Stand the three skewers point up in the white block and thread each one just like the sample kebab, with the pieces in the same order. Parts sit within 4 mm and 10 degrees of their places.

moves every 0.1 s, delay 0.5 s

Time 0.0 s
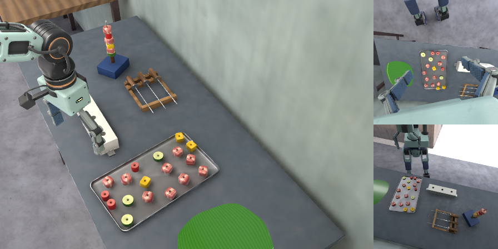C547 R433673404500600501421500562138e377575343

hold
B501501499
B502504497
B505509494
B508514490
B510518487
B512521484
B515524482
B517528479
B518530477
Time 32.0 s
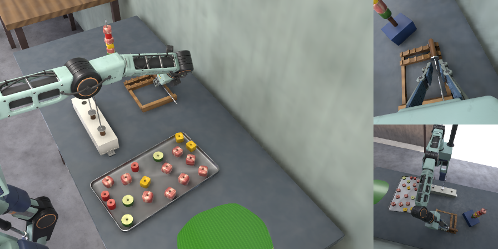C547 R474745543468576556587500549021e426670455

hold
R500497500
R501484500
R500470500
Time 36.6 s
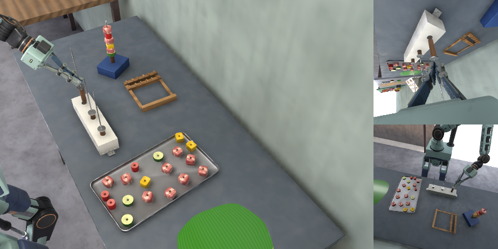C547 R402716507575564483522500598003e316608467

R500505500
R500506500
R500506500
R500505500
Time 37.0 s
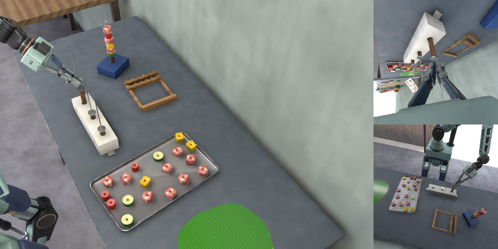C547 R402717507575564484521500598003e316609468

R500505500
R500506500
R500506500
R500505500
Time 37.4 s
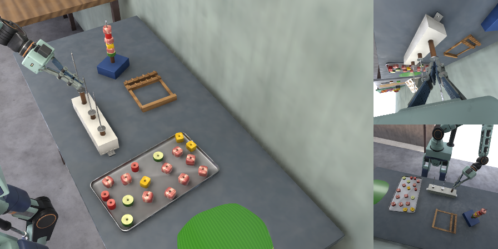C547 R401720507575564484521500598003e316611469

R500505500
R500505500
R500506500
R500506500
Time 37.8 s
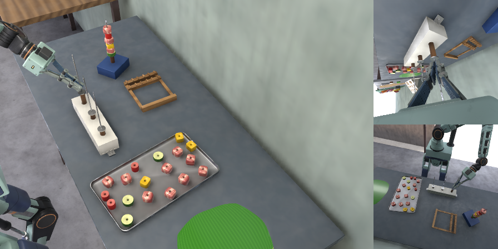C547 R401722507575564484521500598003e315613470

R500505500
R500505500
R500505500
R500505500
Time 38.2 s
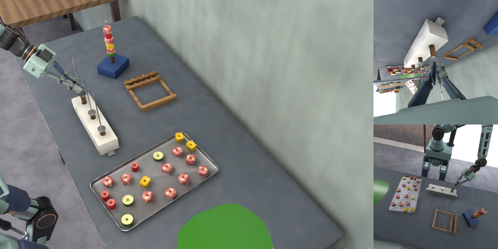C547 R401725507575564484521500598003e315615471

R500505500
R500506500
R500506500
R500506500
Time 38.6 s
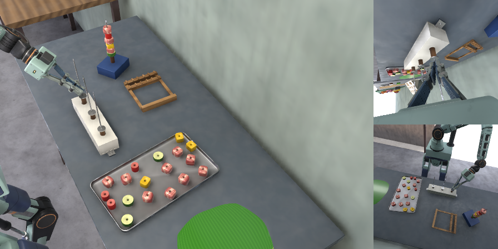C547 R401727507575564484521500598003e314616472

R500500500
hold
hold
hold
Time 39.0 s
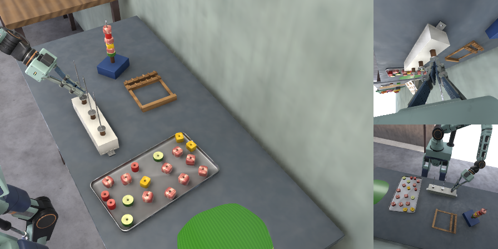C547 R401729507575564484521500598003e314618473

hold
hold
R500500500500500500518
hold
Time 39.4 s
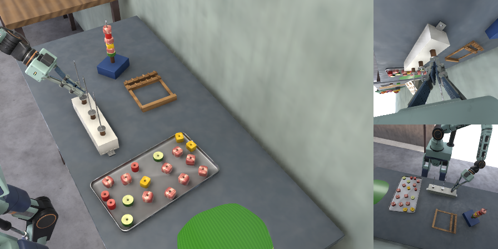C547 R401729507575564484521500598003e314618473

hold
hold
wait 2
R494498502
R484494504
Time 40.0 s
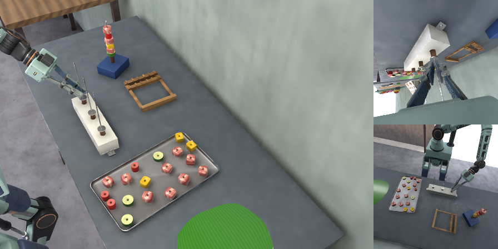C547 R401729507575564484521500598018e314618473

R475489503
R469486501
R472486497
R480489495
R489493495
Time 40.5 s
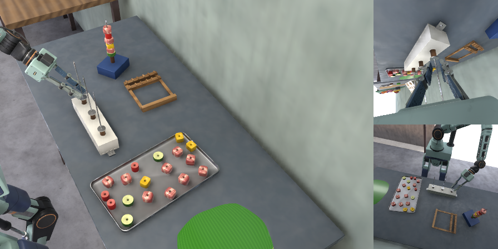C547 R401728507575564484521500598024e314618473

hold
hold
R500500500
hold
